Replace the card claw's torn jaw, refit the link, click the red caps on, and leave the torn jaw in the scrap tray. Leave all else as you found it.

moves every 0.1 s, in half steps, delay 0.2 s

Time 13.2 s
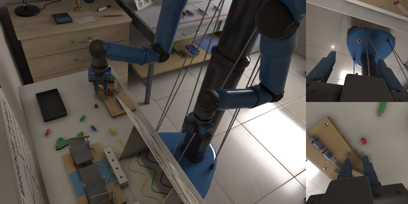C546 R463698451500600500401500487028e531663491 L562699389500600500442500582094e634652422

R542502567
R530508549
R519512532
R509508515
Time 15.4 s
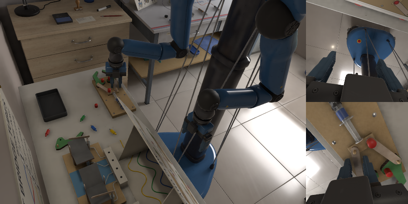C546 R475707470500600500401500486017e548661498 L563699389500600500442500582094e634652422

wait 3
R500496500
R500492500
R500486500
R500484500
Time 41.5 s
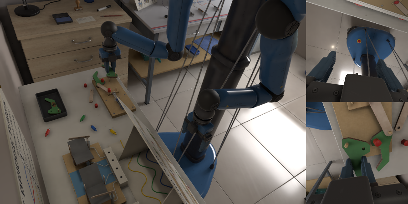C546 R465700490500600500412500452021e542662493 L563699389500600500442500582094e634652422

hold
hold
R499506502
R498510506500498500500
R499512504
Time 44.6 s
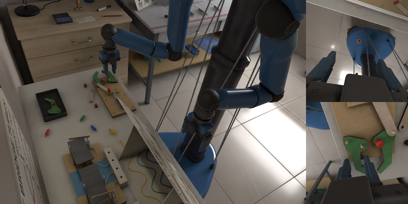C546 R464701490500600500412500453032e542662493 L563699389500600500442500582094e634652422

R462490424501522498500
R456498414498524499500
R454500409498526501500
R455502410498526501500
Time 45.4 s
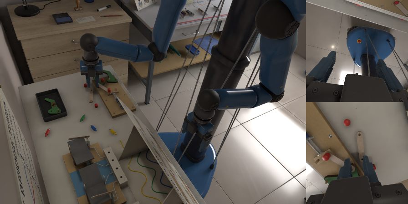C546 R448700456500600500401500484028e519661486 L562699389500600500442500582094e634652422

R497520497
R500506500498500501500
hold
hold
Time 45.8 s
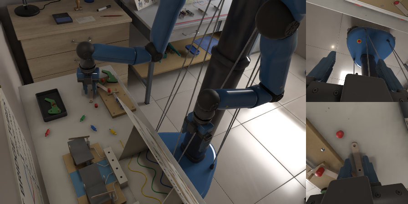C546 R446705454500600500401500486028e518661486 L562699389500600500442500582094e634652422

R500514500
R500528500
R499530502
R501526502
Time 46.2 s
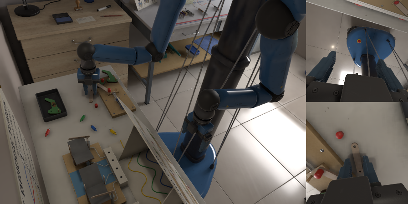C546 R446708454500600500401500486028e519661486 L563699389500600500442500582094e634652422

R502522501
R500514500
R500506500
hold
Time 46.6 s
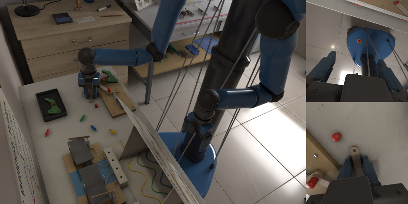C546 R446713454500600500401500486028e519661486 L563699389500600500442500582094e634652422

hold
R500500500500500500472
hold
hold
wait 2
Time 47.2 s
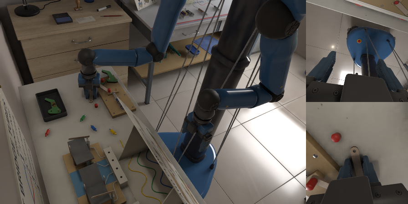C546 R447714454500600500401500486018e519661486 L563699389500600500442500582094e634652422

hold
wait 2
R500488500
R500474500
R500456500
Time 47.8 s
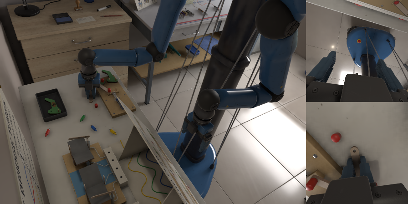C546 R446713454500600500401500486017e519661486 L562699389500600500442500582094e634652422

R504444501
R518442509
R536450520
R561472535
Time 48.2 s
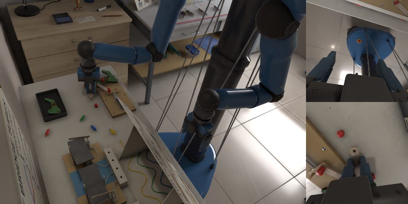C546 R448701455500600500401500486017e520661486 L562699389500600500442500582094e634652422

R581490544
R591498549
R585502547
R565508536
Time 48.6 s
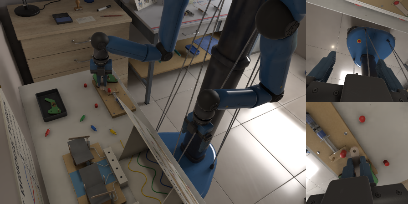C546 R465697464500600500401500487017e535663493 L562699389500600500442500582094e634652422

R542510521
R520506511
hold
hold
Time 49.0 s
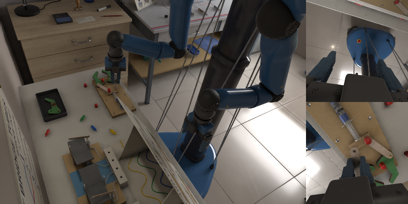C546 R475699470500600500401500486017e547661498 L563699389500600500442500582094e634652422

hold
R499506502
R499510504
R499512504
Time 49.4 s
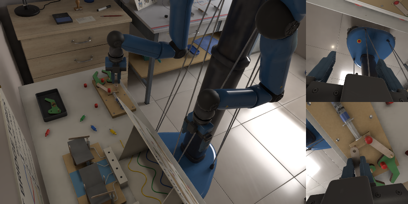C546 R475700470500600500401500486017e547661498 L562699389500600500442500582094e634652422

R499512502
R500512500
R500512500
R500510500
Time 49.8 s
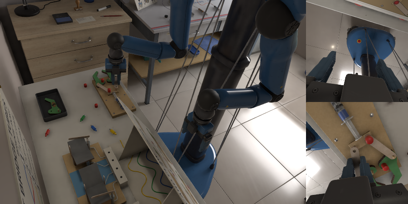C546 R475702470500600500401500486017e548661498 L562699389500600500442500582094e634652422

R500508500
R500506500
hold
hold
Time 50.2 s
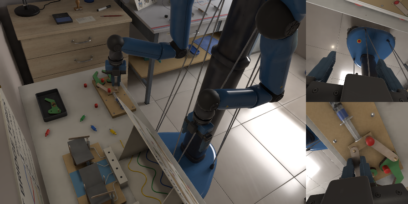C546 R475704470500600500401500486017e548661498 L563699389500600500442500582094e634652422

hold
R500504500
R500508500
R500510500
R500510500500498500510
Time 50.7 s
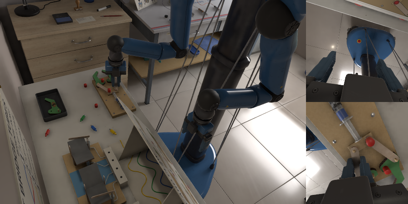C546 R475705470500600500401500486017e548661498 L563699389500600500442500582094e634652422

hold
hold
hold
hold
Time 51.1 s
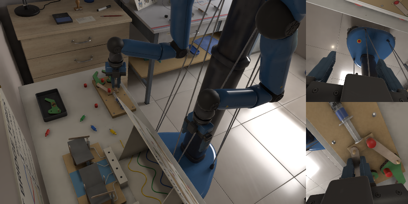C546 R474707470500600500401500486027e548661498 L563699389500600500442500582094e634652422

hold
R500494500
R500488500
R500482500
R500478500
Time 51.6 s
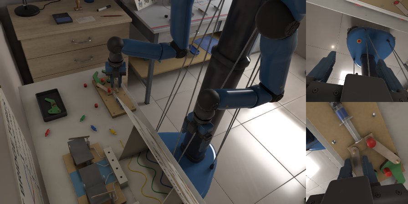C546 R474705470500600500401500486027e548661498 L562699389500600500442500582094e634652422

R492472500
R479468501
R454476502
R431486505
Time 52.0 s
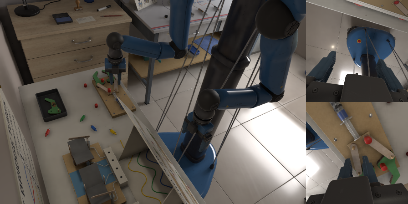C546 R472699470500600500401500485027e545662497 L563699389500600500442500582094e634652422

R416494505
R410500505
R408500505
R410502505
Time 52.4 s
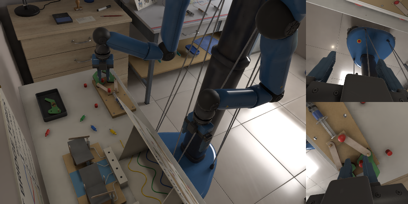C546 R455698471501600500401500486027e528662491 L562699389500600500442500582094e634652422

R424512505
R441524503
R464530503
R487530503
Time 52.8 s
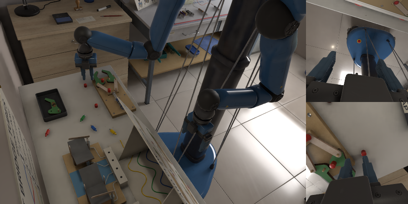C546 R438701472501600500401501486027e513660488 L562699389500600500442500582094e634652422

R498518499
hold
hold
hold
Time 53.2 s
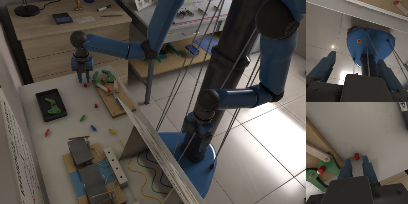C546 R436705472500600500401500486027e513660488 L563699389500600500442500582094e634652422

R502514501
R502528501
R500530500500502500500
R500528500
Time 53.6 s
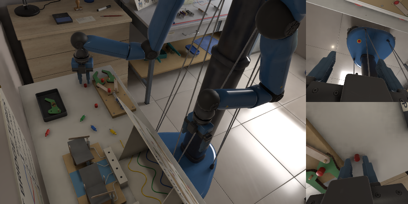C546 R436708472500600500401500486027e513660488 L562699389500600500442500582094e634652422

R500520500
R500514500
hold
hold
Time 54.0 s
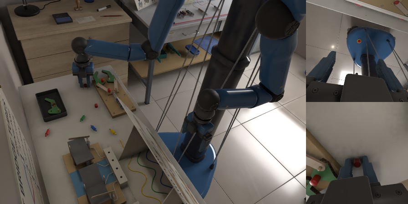C546 R436713472500600500401500486027e514660488 L562699389500600500442500582094e634652422

hold
hold
R500500500500500500474
hold
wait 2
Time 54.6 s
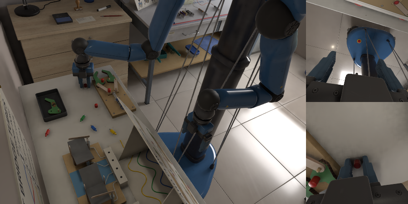C546 R436713472500600500401500486024e514660488 L562699389500600500442500582094e634652422

hold
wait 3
R500488500
R500474500
R502458501
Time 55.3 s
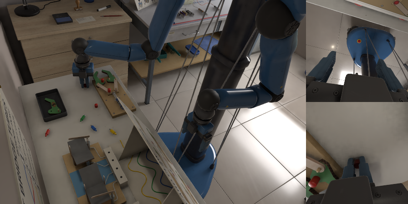C546 R436713472500600500401500486014e514660488 L562699389500600500442500582094e634652422

R504446501
R517444505
R536452512
R565472519
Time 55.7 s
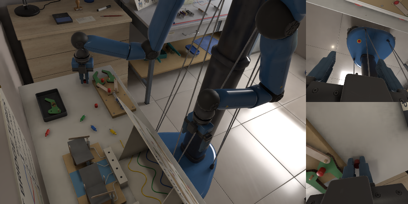C546 R436703472500600500401500486014e514660488 L562699389500600500442500582094e634652422

R587490523
R595500525
R588504525
R565510519
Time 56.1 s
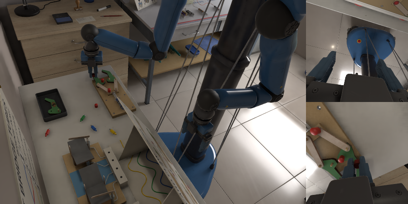C546 R452697477500600500401500486014e530662492 L562699389500600500442500582094e634652422

R541514511
R517510505
R504504501
hold
